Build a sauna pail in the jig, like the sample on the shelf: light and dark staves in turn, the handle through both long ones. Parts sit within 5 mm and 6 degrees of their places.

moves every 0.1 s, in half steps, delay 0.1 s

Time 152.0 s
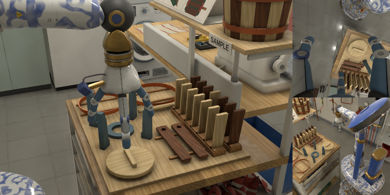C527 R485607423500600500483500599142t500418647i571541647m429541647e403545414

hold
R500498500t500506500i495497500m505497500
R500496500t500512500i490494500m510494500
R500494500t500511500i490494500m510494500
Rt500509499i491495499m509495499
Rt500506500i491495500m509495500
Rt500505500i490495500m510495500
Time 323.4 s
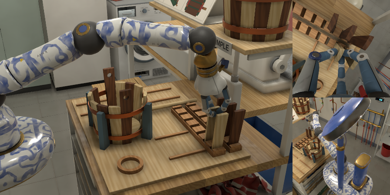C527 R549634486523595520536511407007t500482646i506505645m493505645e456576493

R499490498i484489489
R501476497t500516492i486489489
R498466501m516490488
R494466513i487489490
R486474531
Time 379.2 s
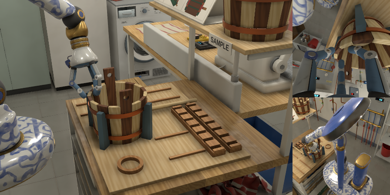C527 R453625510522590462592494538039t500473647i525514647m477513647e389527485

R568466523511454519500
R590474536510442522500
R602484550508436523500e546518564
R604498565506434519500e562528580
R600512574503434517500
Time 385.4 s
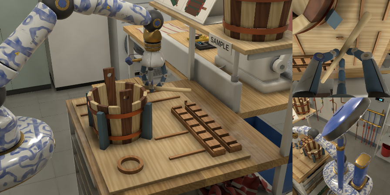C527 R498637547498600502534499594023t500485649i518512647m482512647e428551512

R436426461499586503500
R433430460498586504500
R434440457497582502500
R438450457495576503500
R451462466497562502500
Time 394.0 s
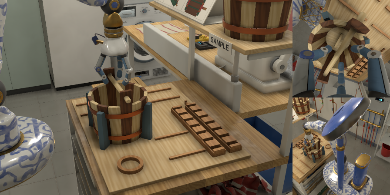C527 R472617519500600501593500536057t500464647i531519647m468518647e399529491

R495436499
R484430493
R469428486
R465442488
R476464491
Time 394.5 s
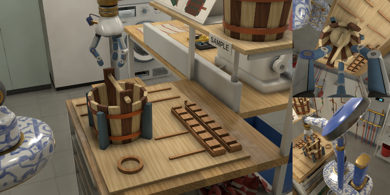C527 R467599517500600502593499536057t500464647i531519647m468518647e392527482

R490482494498500501500
R495490499
R495494499
R497496499
hold
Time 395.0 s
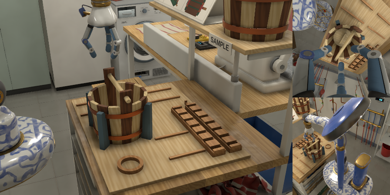C527 R464595516500600501593499536057t500464647i531519647m468518647e390527480

hold
hold
hold
hold
hold
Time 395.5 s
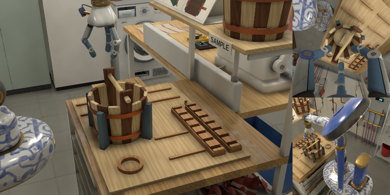C527 R464595516500600501593500536057t500464647i531519647m468518647e390527481

hold
hold
hold
hold
hold
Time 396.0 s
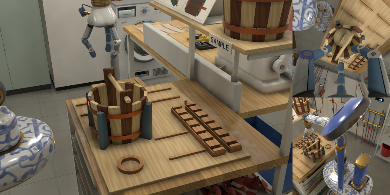C527 R464595516500600501593500536057t500464647i531519647m468518647e390527481

done
